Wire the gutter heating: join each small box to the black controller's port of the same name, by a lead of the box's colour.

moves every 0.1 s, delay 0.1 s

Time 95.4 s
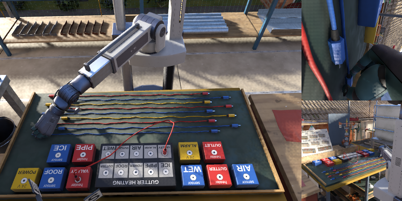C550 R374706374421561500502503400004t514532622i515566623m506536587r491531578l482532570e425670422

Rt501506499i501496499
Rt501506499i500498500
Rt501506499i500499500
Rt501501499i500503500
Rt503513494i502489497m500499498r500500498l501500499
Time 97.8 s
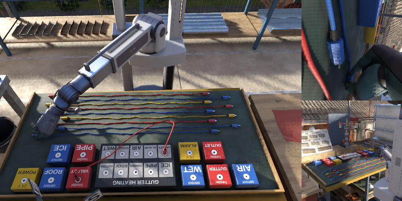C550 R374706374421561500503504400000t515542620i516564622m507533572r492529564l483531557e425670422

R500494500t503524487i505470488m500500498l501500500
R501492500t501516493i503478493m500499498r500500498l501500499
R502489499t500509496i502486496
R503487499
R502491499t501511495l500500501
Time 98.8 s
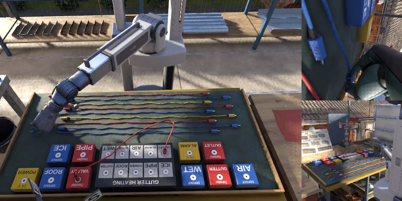C550 R375700374421561500503504400000t514540621i516563622m507532569r493528563l483531556e425665422

R512475498500500497500
R518465495500500492500
R522460492500500487500t502512495i501486496m500501501
R528456488500500482500t503514494i502484495
R534455485501499478500t504518492i503481494
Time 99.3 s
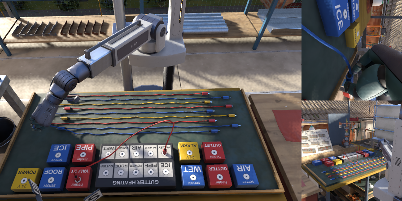C550 R384684372431572500503504400000t514540621i516563622m507532569r493528563l483531556e428644419

R540460483501499475500t504521490i504477493
R544467481501498473500t504525488i504474491
R548476480501498473500t504528485i504471488
R550483480501497473500t505531482i505468485
R552489480502496473500i506468486
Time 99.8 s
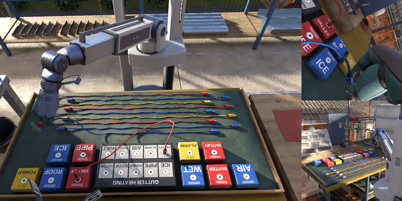C550 R409667363471596501508503400000t514540621i516562622m507533570r493528563l483531556e430622410

R553494480503496473500
R553498481503495473500
R554500481503494473500
R555502481504493474500
R555503481505492475500
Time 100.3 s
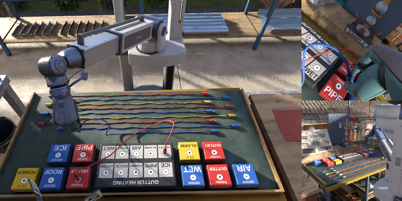C550 R440664354519598507519503402000t514540621i516562622m507533570r493528563l483531556e433622397

R556505481506489476500
R555510481506486478500
R552520481506484483500
R546531483505484487500
R529537488503488492500
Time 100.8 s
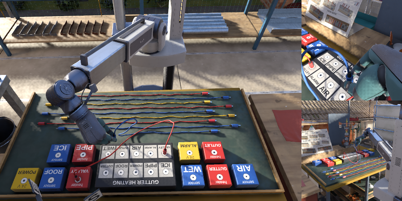C550 R471669346549583527544503410000t514540621i516562622m507533570r493528563l483531556e441635377

R514539493501494497500
R505532497500498499500
R501522499
R500511499t505527485i505471488
Rt504519491i504480493m500499499l501500500
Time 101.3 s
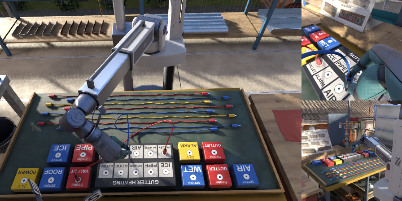C550 R477685343550580532552502414000t514540621i516562622m507533570r493528563l483531556e442649373

R500501500t503512495i502488496
hold
Ri500487496l500500501
hold
hold
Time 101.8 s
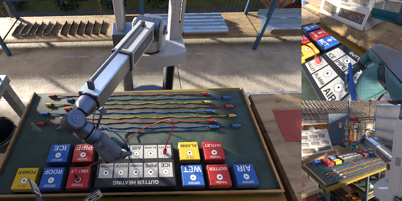C550 R477686343550580532552502414000t515540621i517563622m507532569r493528563l483531556e443649373

hold
hold
hold
hold
hold
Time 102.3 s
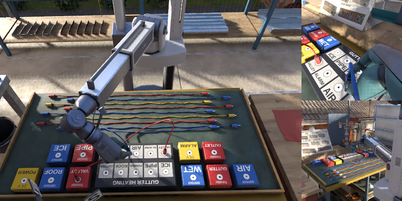C550 R477686343550580532552502414000t515540621i517563622m507532569r493528563l483531556e443649373

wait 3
R501500499 B500499500
R502500499 B500498500
R504500500 B500496500
R505500500 B500495500
R506500500 B500493500
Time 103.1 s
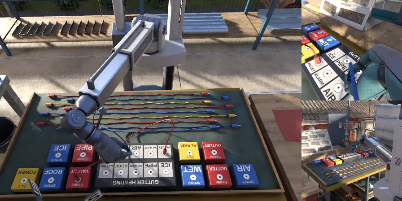C550 R477686343550580532552502414000t515540621i517563622m507532569r493528563l483531556e443649373

R508500499 B499492500
R509500499 B499491500
R510499500 B499490499
R511500500 B500488499
R513500500 B500487500
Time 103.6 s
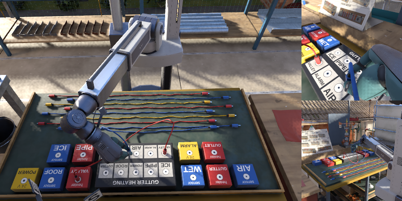C550 R477685343550580532551502414000t515540621i517563622m507532569r493528563l483531556e442649373

R513500499 B499487500
R514500500 B499486500
R515500500 B499485500
R516500499 B499484500
R516500499 B499484499
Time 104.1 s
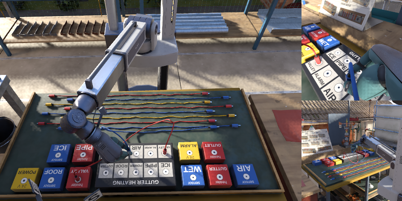C550 R477686343550580532552502414000t515540621i517563622m507532569r493528563l483531556e441649373

R516500500 B499484499
R517500500 B499483500
R517499500 B499483500
R515500499 B499484500
R516500500 B500484500
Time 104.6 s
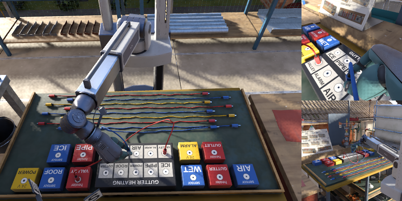C550 R477685343550580532551502414000t515540621i517563622m507532569r493528563l483531556e439649374

R516500500t502511496l501500501 B500484500
R514500499 B499485499
R514500499 B499486499
R514499500 B499486500
R513500500t502513495 B499487500
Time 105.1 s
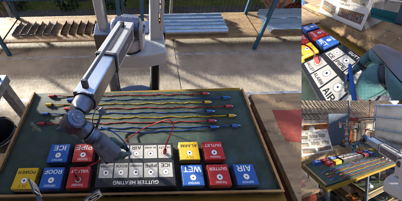C550 R477686343550580532551502414000t515539622i517562622m507532569r493529563l483531556e438649374

R511500500 B499488500
R511500500 B500490500
R510500499 B500491500
R508500499 B499492500
R506500500 B499493500
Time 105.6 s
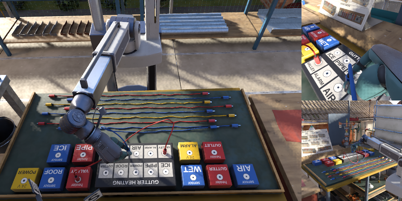C550 R477686343550580532551502414000t515539622i517562622m507532569r493529563l483531556e437649374

R505500500 B500494499
R504500499 B500496499
B500498500
hold
hold
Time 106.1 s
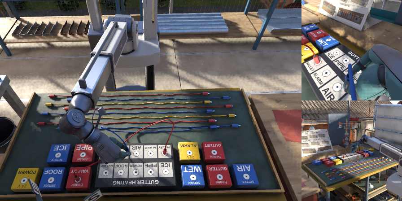C550 R476686343550580532551502414000t515539622i517562622m507532569r493529563l483531556e437649374

R500500500
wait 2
R501500498500494500500
R503500496500488500500
R503500494500485500500
R503499495500485500500
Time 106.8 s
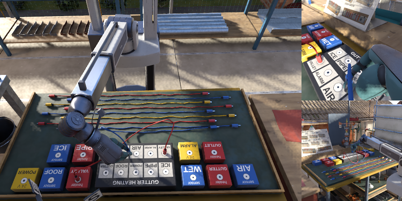C550 R477686343546580538561502421000t515539622i517562622m507532569r493529563l483531556e437649367

R504499495501486500500
R504500495501486500500
R503500495500485500500
R503500496500485500500
R504500496500486500500
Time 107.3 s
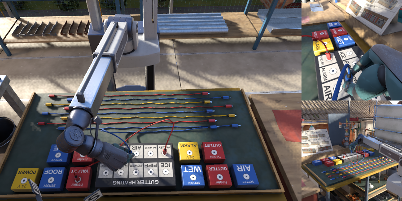C550 R479685341534580549581502441000t515539622i517562622m507532569r493529563l483531556e440648353

R504499496500487500500
R502499497501492500500
R500500499501497500500
R499500500
hold
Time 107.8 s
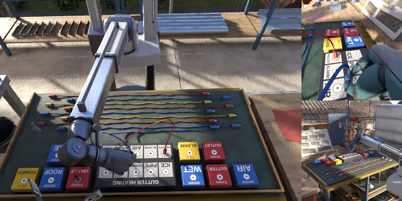C550 R480685340526580554589503454000t515539622i517562622m507532569r493529563l483531556e442648347

hold
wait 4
R503503509499500502500
R508506517499500503500
R509509518499500504500
R507510513499500504500
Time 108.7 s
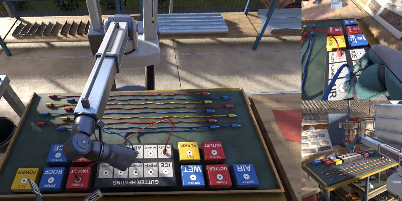C550 R482688345522582553589506454000t515539622i517562622m507532569r493529563l483531556e446649353

R504509507
R501507502500500501500
R499505499
R499504499
R499504499
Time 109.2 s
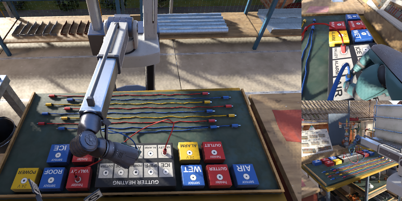C550 R483692347520582553588508454000t515539622i517562622m507532569r493529563l483531556e447652355

R500504500
hold
hold
Rt503517493i502484495m500501501
Rt504520491i503480494
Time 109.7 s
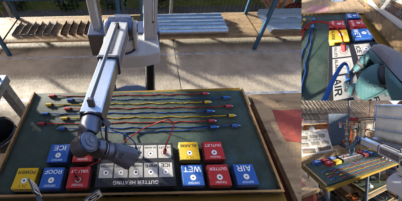C550 R483693347521582553588507454000t515539622i517562622m507532569r493529563l483531556e447653355

R499501499t504523489i503477492
R499503499502500500500t503518492i502481494
R499504499504500500500t502510496i501490497m500499499l501500500
R499504499502500500500t502511495i502489497r499500499
R499504500497499501500t501512495
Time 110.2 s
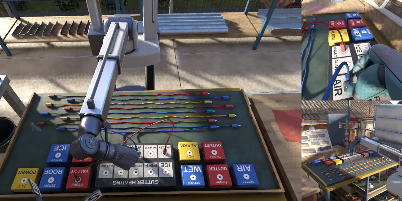C550 R483693347521581555588509454000t517539622i517562622m508532569r492528563l483531556e447653354

R500503501492499504500t500513495i501488497m499500500l500500501
R500502502488499507500t500514495i501487497
R500501503486499508500t500513495
R501500502485499507500t501512495i502487496
R501500502485498507500
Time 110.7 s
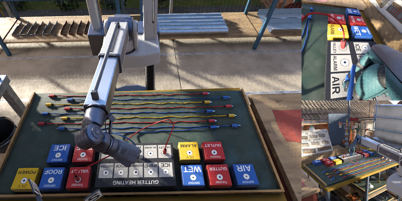C550 R484694347511593536588507454000t516539622i516562622m507532569r492528563l482531556e452648363

R500500502486498507500t501511496i502488497
R500500501491499505500
Rt500513494i501492498
R499501499t500512495i500493498
Rt500514495i500491498
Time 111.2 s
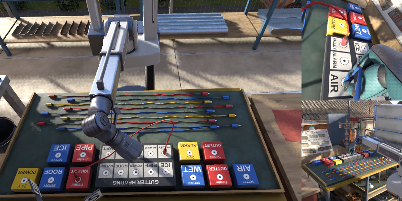C550 R484694347504597524589507455000t516540621i516563622m507532570r492528563l482531556e455646369

Rt500514494i501488497
hold
hold
hold
R499501501497500498500t503523489i504478493m500500502r500501500l501500502
R498502502495500497500t505533479i507465485
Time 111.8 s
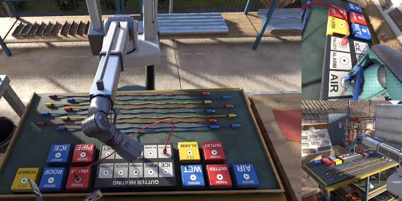C550 R484694347505597522589505454000t516541621i516564622m507532570r492529564l483531556e454647370

R498504501496501497500t505534478i506464484m500500501
R499506500498500497500t505534478
R498509500499500497500m500500499l501500500
R499511500499500498500
R499512499499501498500
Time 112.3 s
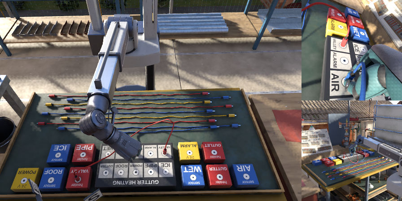C550 R483695348511598517589498454000t516543620i516564622m507532570r492529564l483531557e451649373

R499513499499503499500
R500513500500509500500
R500510501500515500500
R500511501500517500500
R500511501501517500500
